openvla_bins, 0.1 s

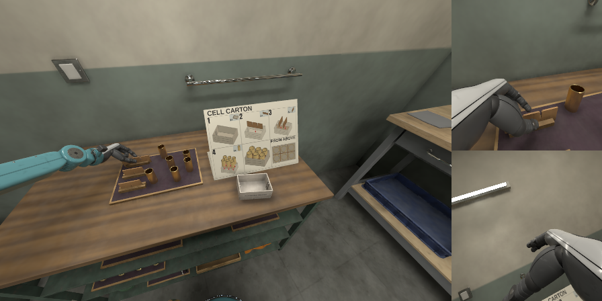R 47 -216 168, -84 -12 52, 37 -83 41, 96, tips 15 -12 123, 21 106 124, 4 106 125. L -421 35 691, 57 43 70, 37 63 -69, 9, tips 15 -29 124, 15 -64 125, 6 -44 74. Base. Camera 544, 0 -74 -67

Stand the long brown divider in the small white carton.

128 128 128 128 128 128 255 128 128 128 128 128 128 128 128 128 128 128 128 128 128 128 4 128 127 128 128 129 128 128 128 128 128 128 128
